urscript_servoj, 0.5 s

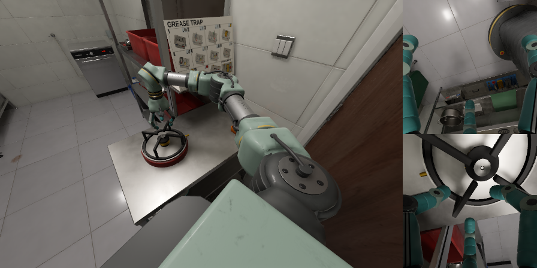R joints 88 42 -85 76 -130 114 141, 585 -309 155, 1 0 -100, 81 58 0, 61, tips 0 -39 147, 34 20 147, -33 19 146. L joints 105 64 -85 117 -122 130 -83, 404 331 270, 0 0 -100, 0 -100 0, 142, tips 0 82 147, 71 -41 147, -71 -41 147. Torso joints 360. Base. Head -47 45. Camera 83 -59 598, 49 -52 -70, -73 -69 0
servoj([1.5425, 0.7357, -1.4850, 1.3326, -2.2671, 1.9839, 2.4635]) # right
rq_move(145) # right
set_thumb([0.000, -0.039, 0.147]) # right
set_index([0.034, 0.020, 0.147]) # right
set_middle([-0.033, 0.019, 0.146]) # right
servoj([1.8392, 1.1191, -1.4840, 2.0341, -2.1375, 2.2712, -1.4425]) # left
rq_move(0) # left
set_thumb([0.000, 0.082, 0.147]) # left
set_index([0.071, -0.041, 0.147]) # left
set_middle([-0.071, -0.041, 0.147]) # left
set_torso([0.360])
set_base([0.000, 0.000, 0.0000])
set_head([-0.8135, 0.7785])

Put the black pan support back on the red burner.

servoj([1.7299, 0.9472, -1.5049, 1.6307, -2.2375, 2.1835, 2.4511]) # right
rq_move(110) # right
set_thumb([0.000, -0.048, 0.146]) # right
set_index([0.042, 0.024, 0.147]) # right
set_middle([-0.042, 0.024, 0.147]) # right
set_base([0.000, 0.000, -0.0001])
set_head([-0.8122, 0.7788])
